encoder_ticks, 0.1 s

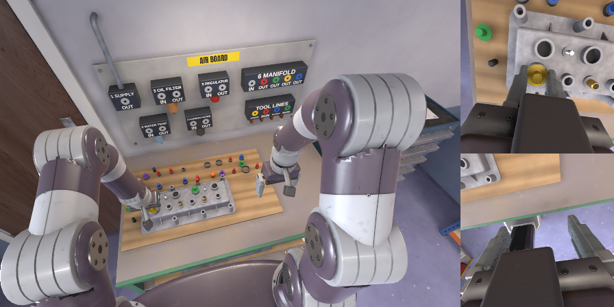R joints 10 5 20 124 0 31 -10, 338 -238 251, 0 0 -100, 0 -100 0, 94. L joints -1 35 31 104 -1 -6 1, 456 182 92, 27 -1 -96, -2 -100 0, 31. Torso joints 779. Base. Camera 18 -18 851, 63 -15 -76, -23 -97 0
2162,2103,2279,3458,2048,2401,1933,94,2038,2443,2396,3233,2038,1985,2055,31,779,0,0,2048

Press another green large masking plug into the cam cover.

2162,2103,2279,3458,2049,2401,1933,94,2038,2439,2395,3235,2037,1989,2055,26,779,0,0,2048
